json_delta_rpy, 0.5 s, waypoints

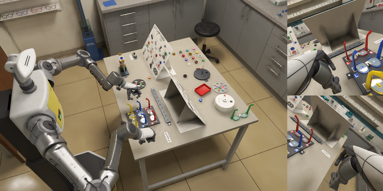R 571 -270 151, 0 0 -100, 99 12 0, 12, tips 16 31 122, 18 71 123, 7 46 80, -11 43 71. L 608 142 72, 1 -27 -96, -100 -1 -1, 12, tips 16 -31 122, 18 -71 124, 7 -47 80, -10 -43 71. Base. Camera 411 -930 1298, 16 65 -74, 95 -31 -7

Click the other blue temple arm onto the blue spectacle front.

{"right": {"position": {"x": 0.8, "y": -0.5, "z": -0.8}, "rotation": {"roll": 0.0, "pitch": -0.1, "yaw": -0.2}, "grip": 0.12, "thumb": {"thumb_x": -0.3, "thumb_y": 0.6, "thumb_z": -0.2}, "index": {"index_x": 0.3, "index_y": 0.0, "index_z": 0.1}, "middle": {"middle_x": 0.0, "middle_y": 0.1, "middle_z": 0.2}, "ring": {"ring_x": 0.0, "ring_y": 0.0, "ring_z": 0.1}}, "left": {"position": {"x": -28.8, "y": 101.9, "z": 64.8}, "rotation": {"roll": 12.3, "pitch": 0.9, "yaw": -6.5}, "thumb": {"thumb_x": 0.3, "thumb_y": -0.1, "thumb_z": 0.0}, "index": {"index_x": 0.0, "index_y": 0.1, "index_z": 0.0}, "middle": {"middle_x": 0.1, "middle_y": -0.1, "middle_z": -0.5}, "ring": {"ring_x": -0.1, "ring_y": 0.0, "ring_z": -0.3}}, "base": {"forward": 0.0, "left": -0.3, "turn_left": 0.0}}
